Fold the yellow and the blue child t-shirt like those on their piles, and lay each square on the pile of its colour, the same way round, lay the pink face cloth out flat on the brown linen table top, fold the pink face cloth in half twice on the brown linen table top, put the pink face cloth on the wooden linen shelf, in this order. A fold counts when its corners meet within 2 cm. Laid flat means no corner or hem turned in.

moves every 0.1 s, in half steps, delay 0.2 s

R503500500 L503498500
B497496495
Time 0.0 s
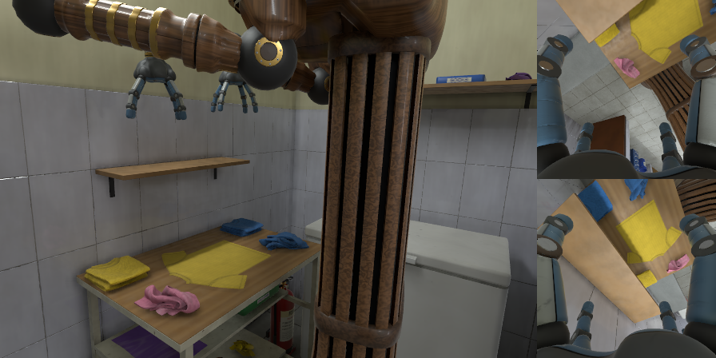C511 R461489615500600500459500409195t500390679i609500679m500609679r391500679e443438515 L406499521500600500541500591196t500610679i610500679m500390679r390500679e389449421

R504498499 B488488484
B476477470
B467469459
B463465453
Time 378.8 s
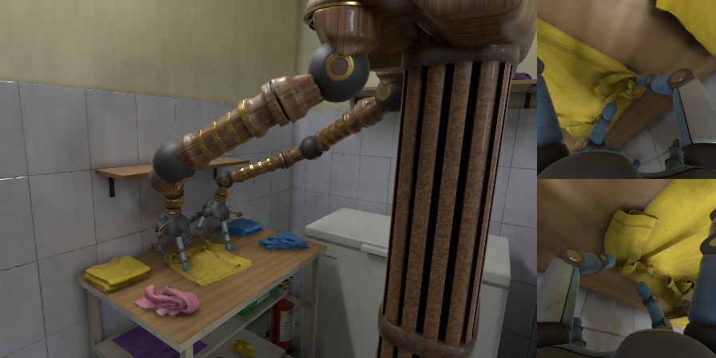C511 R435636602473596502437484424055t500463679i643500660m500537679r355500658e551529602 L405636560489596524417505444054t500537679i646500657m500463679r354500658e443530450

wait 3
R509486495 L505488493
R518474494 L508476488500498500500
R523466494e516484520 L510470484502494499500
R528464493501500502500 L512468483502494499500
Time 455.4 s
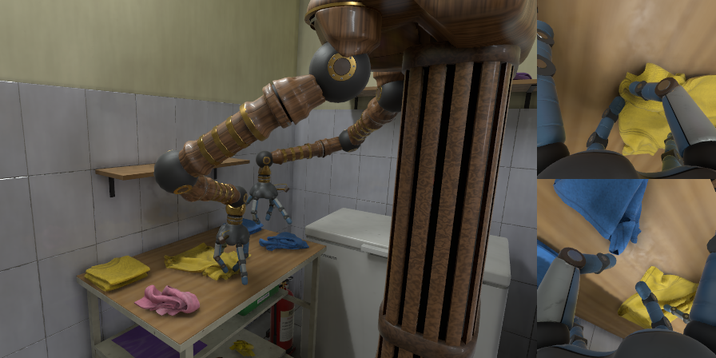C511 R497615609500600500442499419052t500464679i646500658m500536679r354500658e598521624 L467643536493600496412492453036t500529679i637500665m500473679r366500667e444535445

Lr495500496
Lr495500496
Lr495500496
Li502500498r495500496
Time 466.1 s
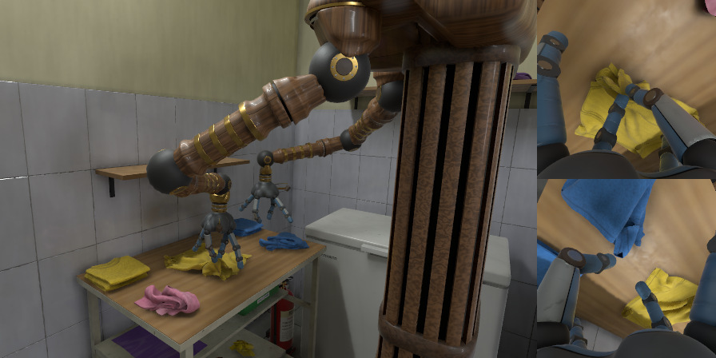C511 R499615612500600500441500419052t500464679i646500658m500536679r354500658e600520624 L454630535496600494442493419000t500511682i616500677m500491683r378500675e442533439

R501496507 L508490507492500506500
R503496508 L514494514491500507500
R503496508 L519496521488500507500
R502496509 L521496527489500509500
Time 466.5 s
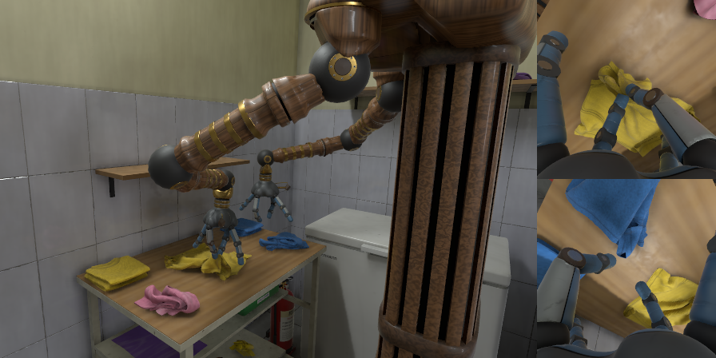C511 R499614614500600500441500419052t500464679i646500658m500536679r354500658e601520624 L456628537491599489442486420000t500511682i616500677m500492683r378500675e442531446

R501496507 L522496528491500507500
R502494506 L523498525492500506500
R502494506 L520500522495500504500
R502496506 L519504521
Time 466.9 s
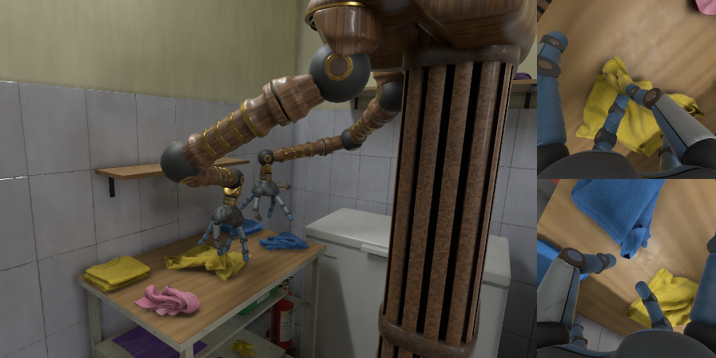C511 R499614617500600500441500419052t500464679i646500658m500536679r354500658e601519625 L460627543486597481443476421000t500511683i616500677m500492683r378500675e446530459

R501496504 L519510521
R502494506 L519512521
R502496506 L518514519
R502496506 L519516518
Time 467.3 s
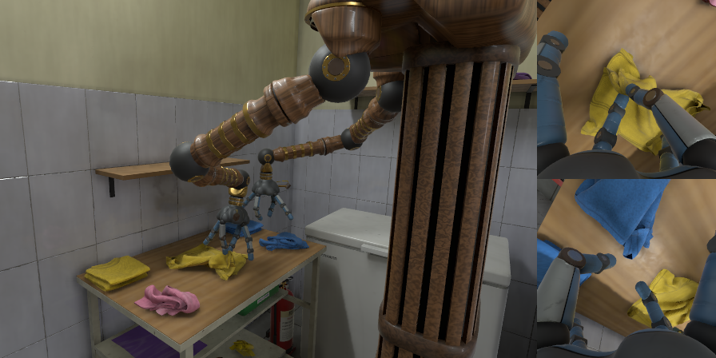C511 R500613618500600500441500419052t500464679i646500658m500536679r354500658e601519625 L464629548486597480444475421000t500511683i616500677m500492683r378500675e449531465

R502496506 L518518516
R502496506 L517518515
R502496503 L516518513
R501496502 L516518513
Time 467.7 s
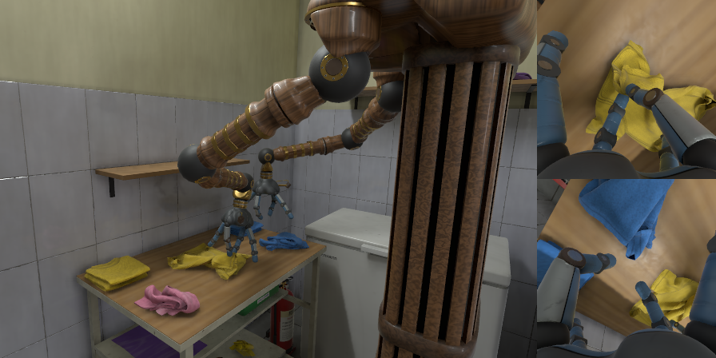C511 R500613620500600500441500419052t500464679i646500658m500536679r354500658e602518625 L468634553486597480444475421000t500511683i616500677m500492683r378500675e453533470

R501496502 L514516512
R501496502 L513514510
L507508505
hold
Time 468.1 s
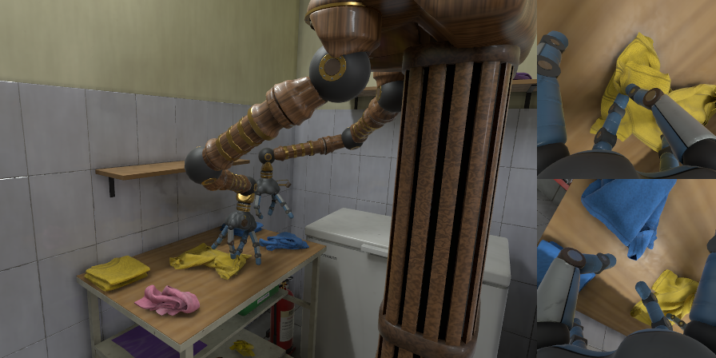C511 R500613621500600500441500419052t500464679i646500658m500536679r354500658e602518625 L471637556486597480444475421000t500511683i616500677m500492683r378500675e456535474

R500498497
hold
hold
hold
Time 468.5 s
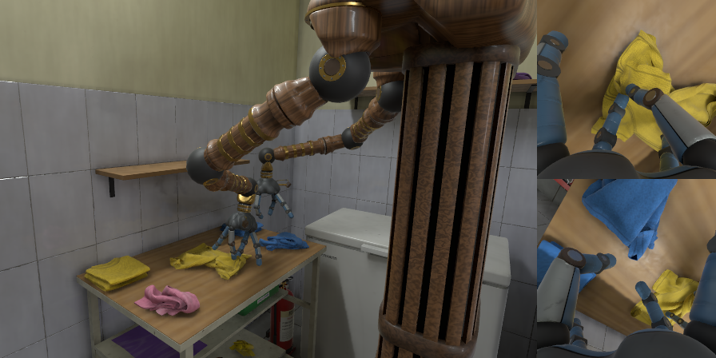C511 R500613621500600500441500419052t500464679i646500658m500536679r354500658e602518625 L471638556486597480444476421000t500511683i616500677m500492683r378500675e457535474

R500498497
R499498496
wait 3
R499502496t500505500m500495500 L501492494497500502500
R497506492t500511500m500489500e487498500 L499484493495502504500
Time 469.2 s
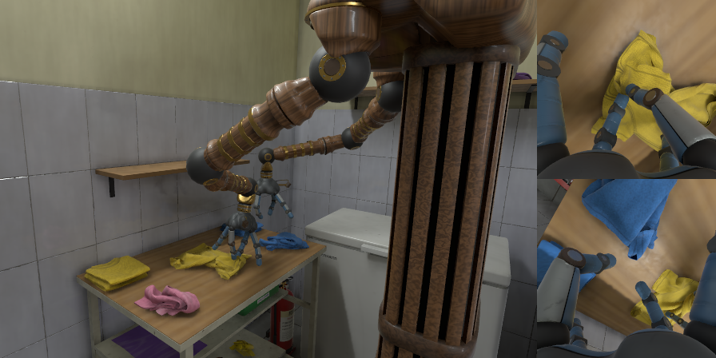C511 R500613621500600500441500419052t500464679i646500658m500536679r354500658e602518625 L471638556486597480444476421000t500511683i616500677m500492683r378500675e457535474

R494508489t500511500m500488500 L497480492494502505500
R494508489501498502500t500501499m500498499 L494478489492502506500
R494510487t500504498i497500503m500493497r502500501 L494478487491502505500
R493510485500498500500t500504500i500499500m500496500r500500499 L493476485489502506500
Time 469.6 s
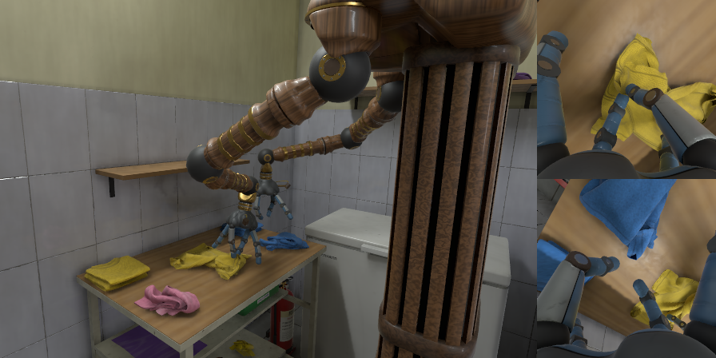C511 R499614620500600500441500419032t500474679i646500658m500526679r354500658e600519625 L470635555483596477444471423000t500511683i616500677m500492683r378500675e456533476

R491508482500496500500t500503500i499500501m500496499r501500500 L492478483488502507500
R491508482500496500500t500503499i497500502m500495498r504500504 L490480485489502509500
R491508482t500500501i502500498m500500501r498500499 L488482482489502509500
R488508482500498500500t500500501i503500497m500500501r499500499 L488486479488502507500
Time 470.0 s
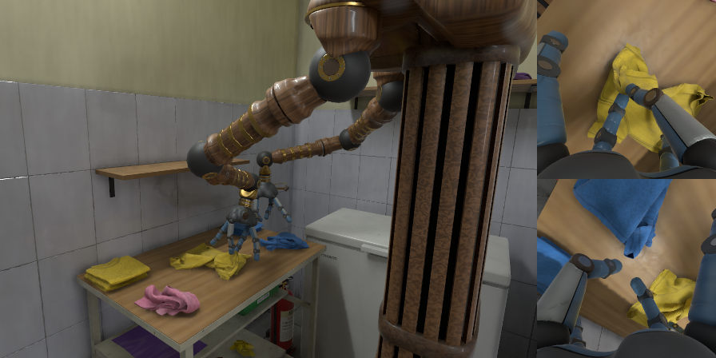C511 R497617617500600500443500418026t500477678i644500660m500522678r356500658e598520624 L468630552478593469444462426000t500511683i616500677m500492683r378500675e456530479

R487508480500496500500t500502499i503500498m500497499r502500502 L486492476489502506500
R488508479500496500500t500501501i504500496m500500501r499500499 L485496474489502506500
R487508477501496502500t500502499i503500497m500498499 L482498471491502505500
R485508478501496502500t500504499i499500501m500495498r502500501 L478500466492502503500
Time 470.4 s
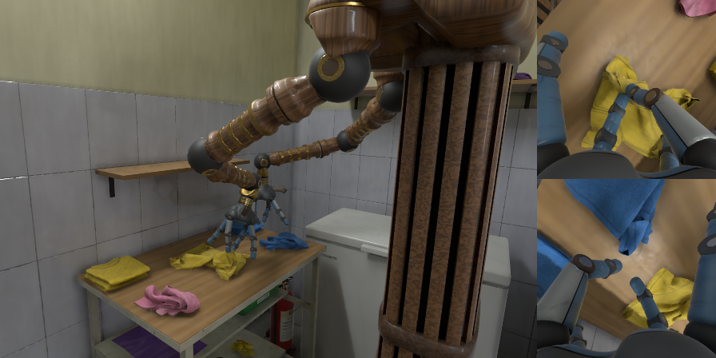C511 R494619614500600500445500416022t500478678i643500661m500520677r356500659e595522623 L465628547472589463445454431000t500511683i616500677m500492683r378500675e456528480

R487508477500496500500t500500501i502500498m500501501r497500497 L474500464494502502500
R487508477500496500500 L475500461494502502500
R487510477500496500500t500497501r497500497 L472500458492504503500
R487510477500496500500t500499500r497500497 L471500457492504503500
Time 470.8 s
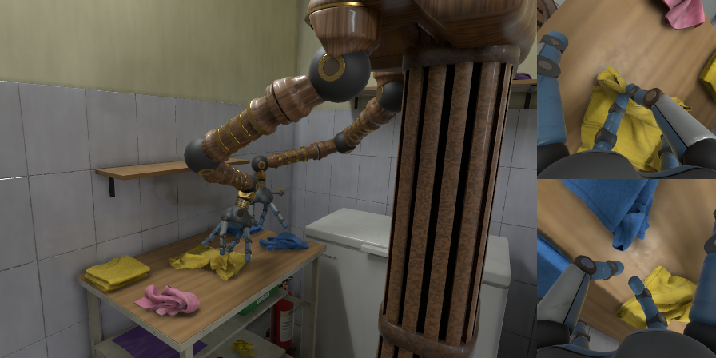C511 R491622609500600500448500415019t500480678i644500659m500519677r359500662e591524622 L460628540470586458445449434000t500511683i616500677m500492683r378500675e453528476

R488510479500496500500i503500497r497500497 L471500457492502503500
R488510479501496502500i503500497r497500497e475502494 L472502458492502503500
R488510479501496502500i503500497r497500497 L473504460494502502500
R489508480i503500497 L475504461494502502500
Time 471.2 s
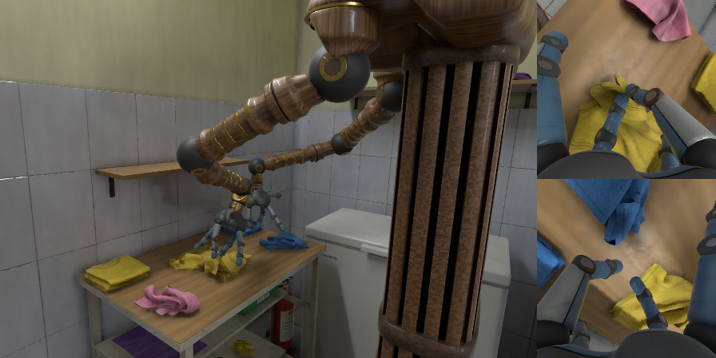C511 R488624605500600500450500413024t500478679i641500662m500521679r360500663e588525620 L453628531467583455445444439000t500511683i616500677m499492683r378500675e450527471

R489510480500496500500i503500497r496500497 L474502464496502501500
R489510480i503500497 L476502466497504500500
R491510479500496500500i503500497 L477506467498504497500
R492508481i503500497r495500496 L478506469
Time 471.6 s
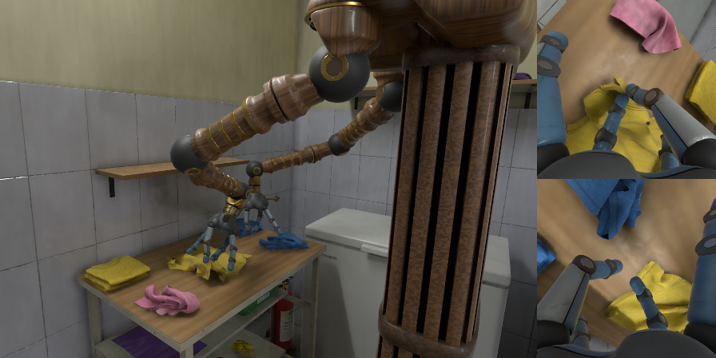C511 R486627601500600500453500412024t500478679i639500664m500521679r361500664e584526619 L447629523465581452444441442000t500511683i616500677m499492683r378500675e446526465

R494508482500498500500i504500496r495500496 L479506471499502498500
R494508482500498500500r496500496 L479508473499504498500
R493508485i506500495 L481508476499504498500
R494506487500498500500r497500497 L481506476
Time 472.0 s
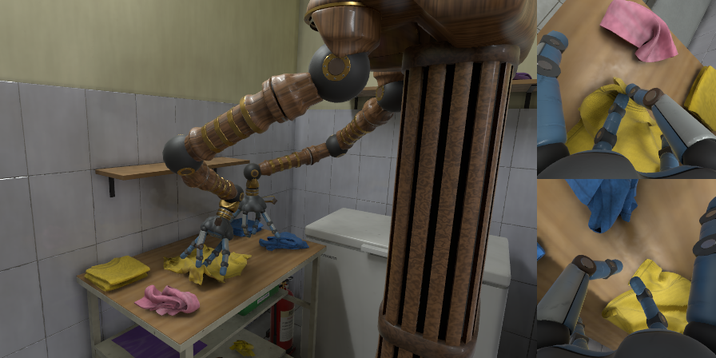C511 R484629598500600500455500411024t500478679i637500666m500521679r356500659e582528617 L442631517465581452441442444000t500511683i616500677m499492683r378500675e444526460

R496504488500496500500 L484506480499502498500
R496504488i505500496 L486504483
Ri505500496 L493502488
Ri505500496
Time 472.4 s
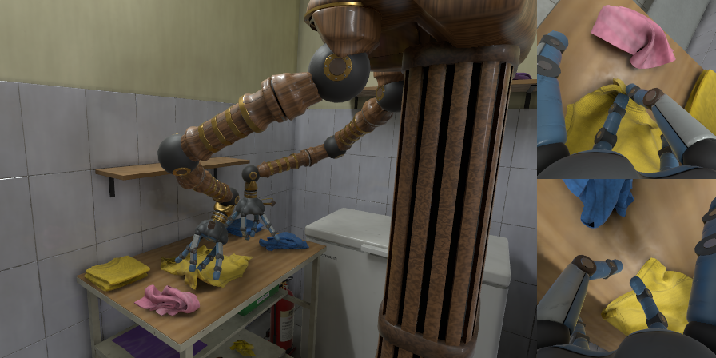C511 R482631595500600500456500410024t500478679i639500664m500521679r357500660e580529616 L439633513465581452439442446000t500511683i616500677m499492683r378500675e442526457

Ri505500496
hold
L502498499
Ri502500498
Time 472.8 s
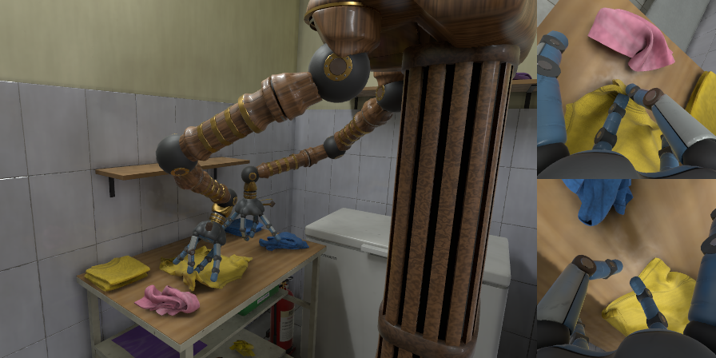C511 R482631595500600500456500410024t500478679i644500659m500521679r356500660e580529616 L438633512465581452439442446000t500511683i616500677m499492683r378500675e442526456

R501500492t500505500i502500498m500495500r498500498
R499500483503498500500 L500496497
R500502474t500505500m500495500
R500504472500498500500t500503499i501500498m500495498r498500498 L499494496
R499508470t500501500i502500498m500498500r497500497 L499494496
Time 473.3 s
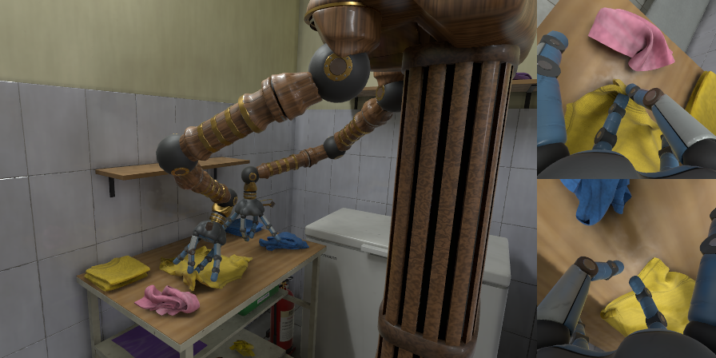C511 R482632593500600501457500410016t500482679i644500660m500518679r357500660e579530616 L438633512465581452439442446000t500511683i616500677m499492683r378500675e442525456

R500510467500496500500i504500496r495500496 L500494497
R500512467i505500496m500501501 L500494497
R499514470500496500500r496500497e483506491 L500492497
R499516470500496500500r499500499 L500492497
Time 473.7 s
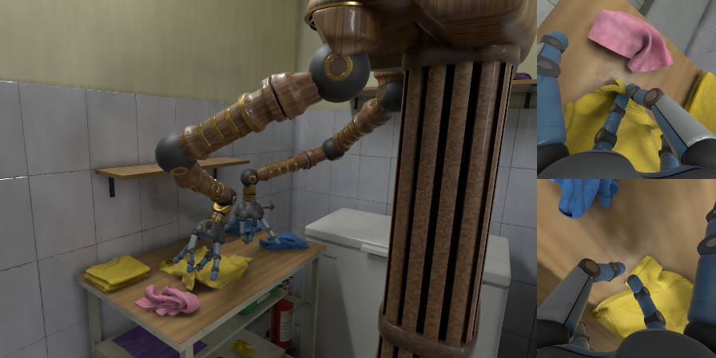C511 R482634586500600500459500409012t500484679i642500661m500515679r356500659e577532614 L438632512465581452439442446000t500511683i616500677m499492683r378500675e442525456

R499516470500496500500i501500499 L500492497500502500500
R499518473500496500500 L499492496
R499520476501496502500 L499494496
R498520478501496502500 L500494497
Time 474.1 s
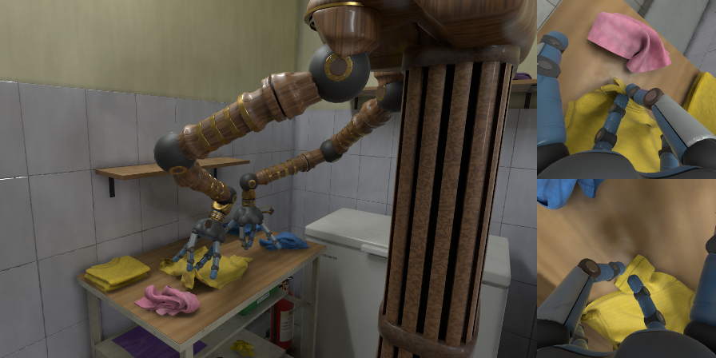C511 R481638580500600500462500408012t500484679i646500657m500516679r355500659e574534612 L437630512465581453439442446000t500511683i616500677m499492683r378500675e441524455

R498520481 L502492499
R500520484500498500500 L500492497
R500520487 L500494497
R498518488 L502494499
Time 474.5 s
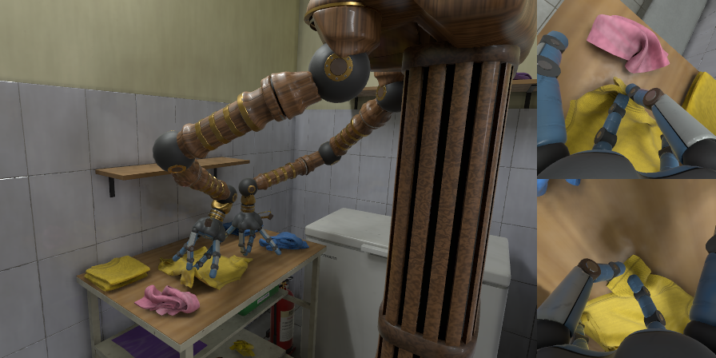C511 R481643576500600501464501407012t500484679i646500658m500516679r356500659e573537609 L437629511465581452439442446000t500511683i616500677m499492683r378500675e441523455

R500518490
R501512494 L502496499
R500504497
hold
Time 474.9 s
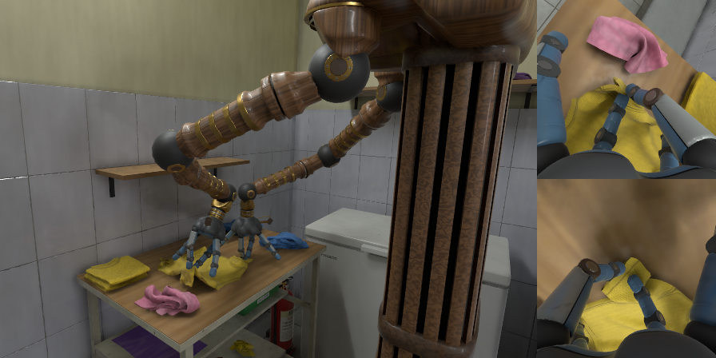C511 R480647574500600501464501407012t500484679i646500658m500516679r356500659e572539607 L437628511465581452439442446000t500511683i616500677m499492683r378500675e440523455

hold
R506500501 L504504499502500499500
R511500504 L507506502503500498500
R513500507 L508508504503500498500
R515500506 L511510504504500499500
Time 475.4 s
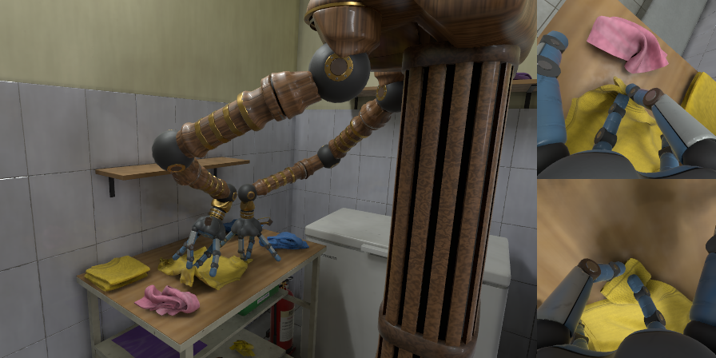C511 R481647574500600501464500407012t500484679i646500658m500515679r356500659e573539608 L438629512466581453439443446000t500511683i616500677m499492683r378500675e441523455

R516500508 L511512504506500498500
R517500509e507494505 L512512506505500496500
R517500509e508494507 L513512507505498496500
R519500511m501502501e509498505 L515512506506498495500
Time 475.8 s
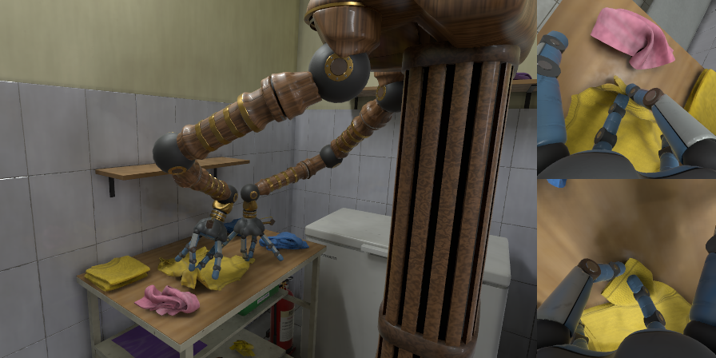C511 R484647576499600501464500407012t500484679i646500658m500515679r356500659e576538609 L439632513467583456438446444000t500511683i616500677m499492683r378500675e441525454

R520500509499500498500e512500506 L515512506506500495500
R521500511e512498506 L515512509506500498500
R521500511 L516512508506500498500
R521500511 L516512508506500495500
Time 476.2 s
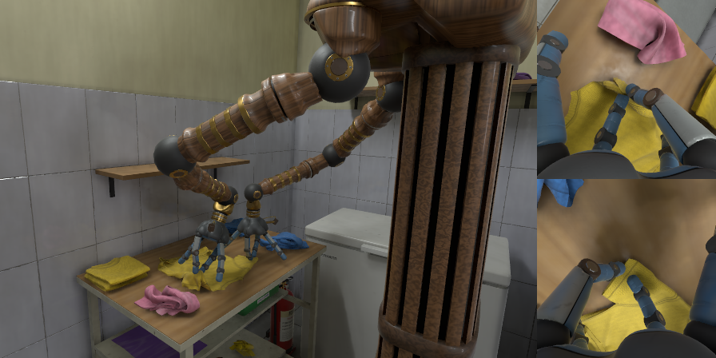C511 R488648578500600500464500407012t500484679i646500658m499515679r356500659e579537611 L443635515470586459436450441000t500511683i616500677m499492683r378500675e442527454

R521500511 L517512509508500494500
R520500509 L519510508508500494500
R520500509 L519508508506500495500
R520500509 L517510509508500497500
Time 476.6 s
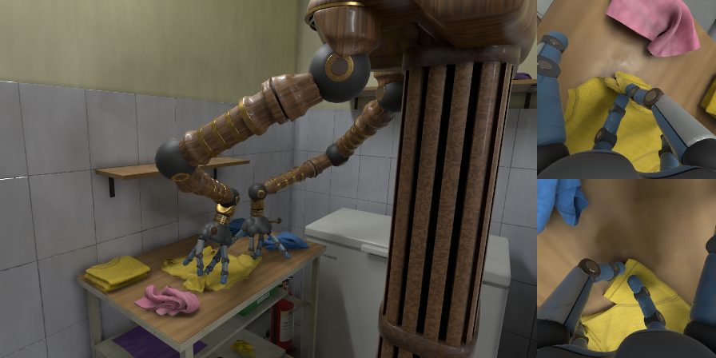C511 R492647581500600500464500407013t500484679i646500658m500516679r356500659e584537613 L446638518473589463435455439000t500511683i616500677m499492683r378500675e443529452

R521500511 L517510509508500497500
R520500509 L516508508506500495500
R519500508 L516506508506500495500
R517500509 L515506506505500496500
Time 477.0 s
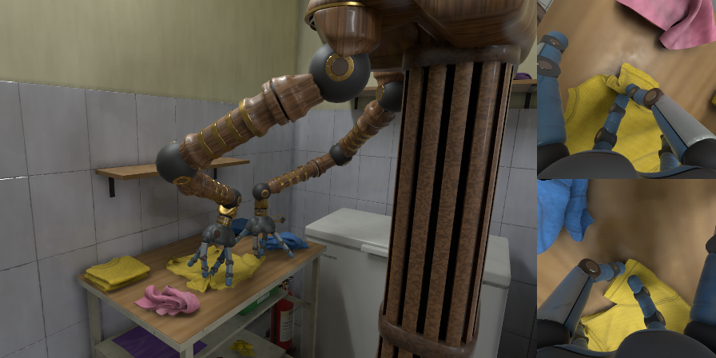C511 R496647583500600500464500407013t500484679i646500658m500516679r356500659e588536614 L450640520476591467434460437000t500511682i616500677m499492683r378500675e444531452

R515500509 L514506504505500496500
R513500507m502501500 L512506506505500496500
R512500506 L512504506506500498500
R511500504 L511502504
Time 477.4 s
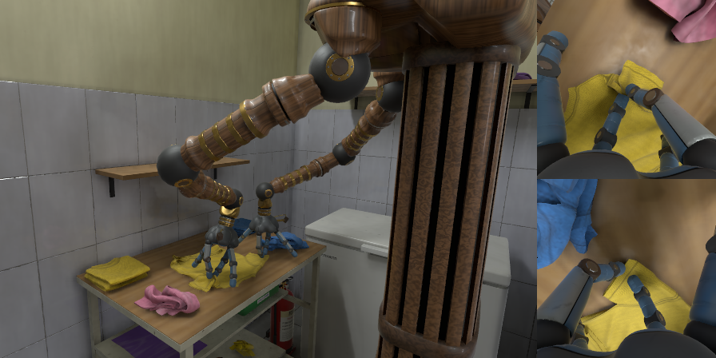C511 R499647585500600500464500407013t500484679i646500658m500516679r356500659e591536615 L453642522479593471432465435000t500511682i616500677m499492683r378500675e444533451

R507500502 L506500501502500499500
hold
hold
Rm500500501
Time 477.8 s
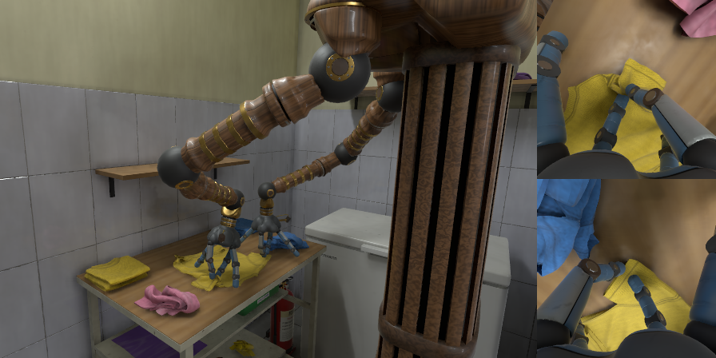C511 R501648586500600500464500407013t500484679i646500658m501516679r356500659e593536615 L455643523480594473432467435000t500511682i616500677m499491683r378500675e445533451

hold
Lt500487492i502500499m501515492r493500495
R502500499 Lt500497495i512500494m501504496r491500494
Lt500512498i520500488m501487497r484500489
Rm499501501 Lt500512496i526500483m501481498r478500483
Lt500518499m500472501r480500484
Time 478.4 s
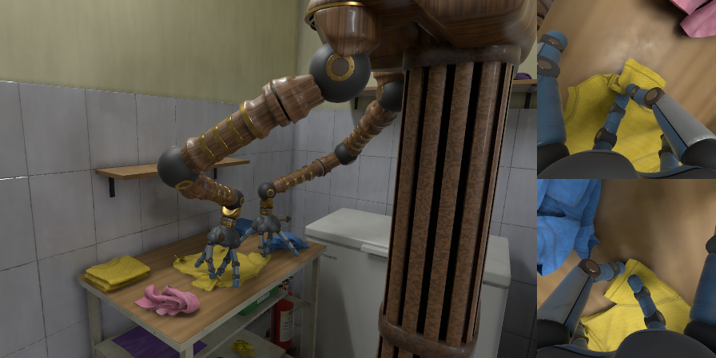C511 R501647586500600500464500407012t500484679i646500658m501516679r356500659e593536615 L455643523480594473432467435001t500512681i622500674m499492682r376500674e445533451

Lt500511499i513500490m500484499
Rm499501500 Lm500494499
Lt500501500r492500493
Lr495500496
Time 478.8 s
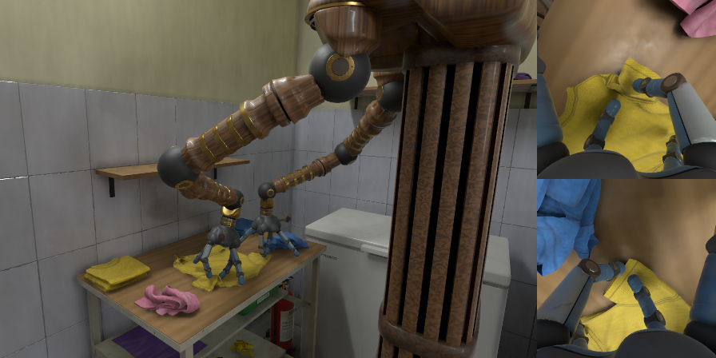C511 R501647586500600500464500407012t500484679i646500658m500516679r356500659e593536615 L455643523480594473432467435041t500530679i644500659m500469680r360500663e445533451

Lr495500496
hold
hold
hold
